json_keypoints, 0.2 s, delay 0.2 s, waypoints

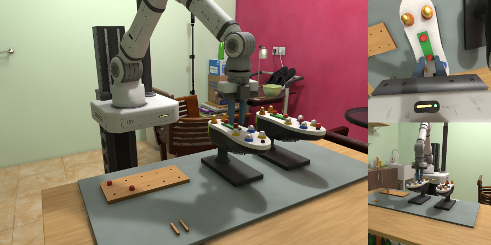R 616 139 192, -1 0 -100, 25 97 0, 23. Base. Camera 1236 -423 445, -82 49 -30, 52 85 -2
{"arm": {"points": [617.2, 138.1, 311.8, 610.4, 117.7, 191.8, 621.1, 159.6, 191.8]}, "base": [0.0, 0.0, 0.000]}

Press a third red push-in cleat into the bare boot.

{"arm": {"points": [604.7, 81.4, 320.8, 597.5, 60.5, 200.8, 608.5, 103.4, 200.8]}, "base": [-0.2, 0.0, 0.000]}
